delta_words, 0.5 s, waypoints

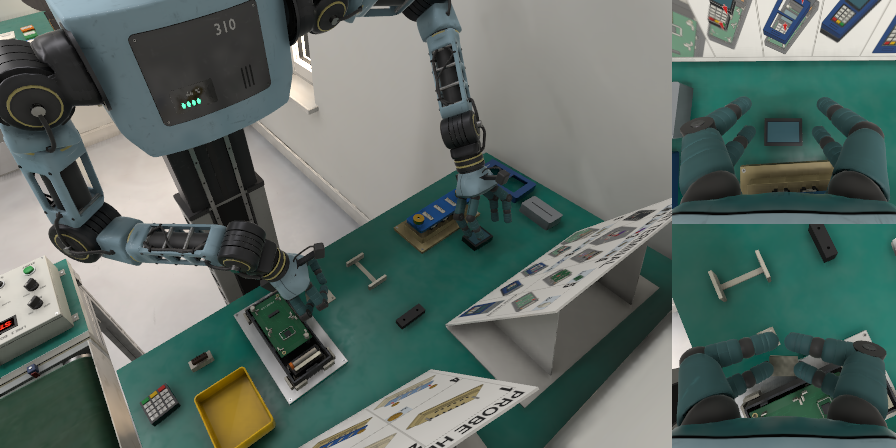R -67 681 445, 52 84 12, 21 1 -98, 4, tips 19 -12 106, 19 8 104, -19 18 109, -19 -19 109. L 300 674 608, 31 82 -49, -84 0 -54, 67, tips 19 42 131, 19 -42 131, -19 -42 131, -19 42 131. Base. Camera 741, -4 73 68, 100 6 0

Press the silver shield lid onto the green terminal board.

R left 29 up 5 near 47 cw 36 open 1t500500500i500500500m500490494r500511493 L right 0 open 1i500500500m500500500r500500500 B500500500
